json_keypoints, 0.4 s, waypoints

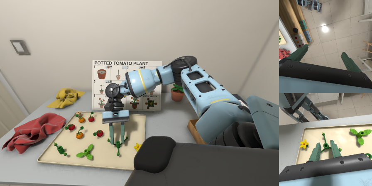R 404 -291 44, -43 56 -71, 80 60 0, 32. L 412 339 411, 0 0 -100, 0 100 0, 110. Base. Head -60 32. Camera 175 -78 463, 42 -74 -53, -87 -50 0
{"right": {"points": [455.2, -358.7, 128.5, 383.2, -306.7, 43.7, 424.3, -275.5, 43.6]}, "left": {"points": [412.1, 339.2, 531.4, 412.4, 404.1, 411.4, 412.5, 274.1, 411.5]}, "base": [0.0, 0.0, 0.000], "head": [-1.048, 0.557]}

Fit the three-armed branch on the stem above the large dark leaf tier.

{"right": {"points": [455.0, -358.6, 122.7, 383.1, -306.7, 37.7, 424.3, -275.5, 37.7]}, "left": {"points": [412.1, 339.4, 531.4, 412.4, 404.4, 411.4, 412.5, 274.4, 411.4]}}
